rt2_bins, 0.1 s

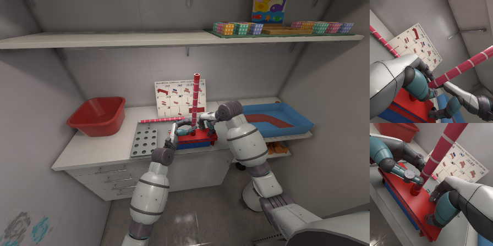R 641 -215 991, 0 0 -100, 92 40 0, 42, tips 21 26 152, 30 88 154, 6 89 154. L 636 -127 1056, 30 -95 0, -95 -30 0, 24, tips 21 -34 153, 30 -78 155, 6 -79 155. Base. Head -8 42. Camera 113 -10 1551, 74 -10 -67, -14 -99 0

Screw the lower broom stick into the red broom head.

0 128 128 128 128 128 128 173 128 128 128 128 127 127 128 128 128 128 128 128 128 128 128 255 129 118 125 128 135 126 128 131 126 128 128 128 128 128
